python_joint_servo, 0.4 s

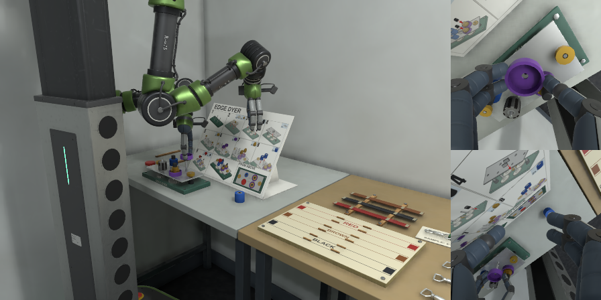R joints 35 -18 138 35 -106 117, 317 -331 238, -4 -8 -100, -75 -66 9, 51, tips 0 -35 145, 12 33 146, -12 33 147. L joints -50 -5 104 40 -101 90, 249 -85 111, 1 1 -100, -84 -54 -2, 40, tips 0 29 145, 12 -29 147, -12 -29 147. Torso joints 753. Base. Camera -750 -937 500, 80 54 -28, 56 -83 -1
right.servo_j([0.618, -0.308, 2.408, 0.612, -1.853, 2.036])
right.gripper.move(0.051)
right.move_thumb(0.000, -0.035, 0.145)
right.move_index(0.012, 0.033, 0.146)
right.move_middle(-0.012, 0.033, 0.147)
left.servo_j([-0.874, -0.086, 1.815, 0.693, -1.769, 1.574])
left.gripper.move(0.040)
left.move_thumb(0.000, 0.029, 0.145)
left.move_index(0.012, -0.029, 0.147)
left.move_middle(-0.012, -0.029, 0.147)
torso.move(0.753)
base.move(0.000, 0.000, 0.000)

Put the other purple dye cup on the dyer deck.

right.move_thumb(0.000, -0.034, 0.145)
right.move_index(0.012, 0.034, 0.147)
left.servo_j([-0.879, -0.092, 1.784, 0.688, -1.737, 1.554])
left.gripper.move(0.026)
left.move_thumb(0.000, 0.016, 0.142)
left.move_index(0.012, -0.018, 0.145)
left.move_middle(-0.012, -0.019, 0.144)
